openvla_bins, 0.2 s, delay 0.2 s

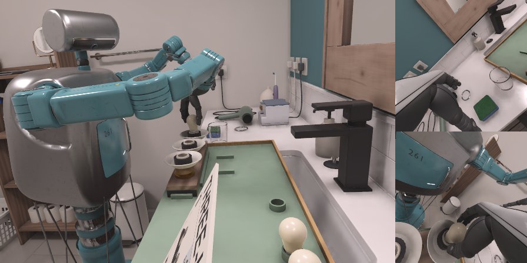R -17 -41 925, 9 95 29, -59 -18 79, 52, tips 15 14 124, 24 80 126, 7 81 126. L 10 -193 1170, 9 96 28, -99 6 14, 96, tips 15 12 123, 21 -106 124, 4 -106 125. Base. Camera 368, -9 -96 -28

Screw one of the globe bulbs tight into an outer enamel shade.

128 128 128 123 76 112 137 128 128 128 128 128 128 128 128 128 128 128 128 128 128 128 255 128 128 128 128 128 128 128 128 128 128 128 128
